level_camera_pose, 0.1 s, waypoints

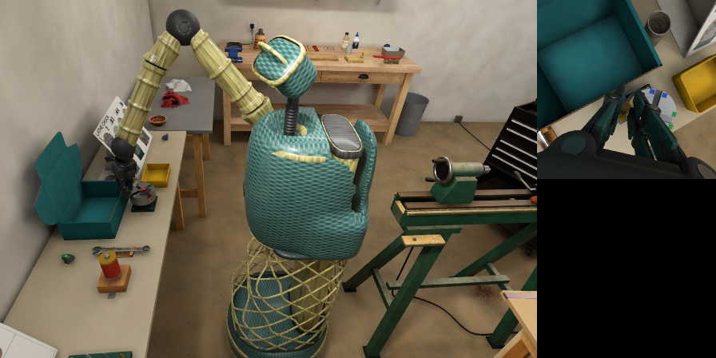R -550 912 1100, -22 96 17, 62 0 78, 16. Base. Camera 1054, 4 61 80, 100 -6 0
R362728525478596517562500578016 B500500500

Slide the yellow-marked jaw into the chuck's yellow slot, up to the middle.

R362729524478596517561500579000
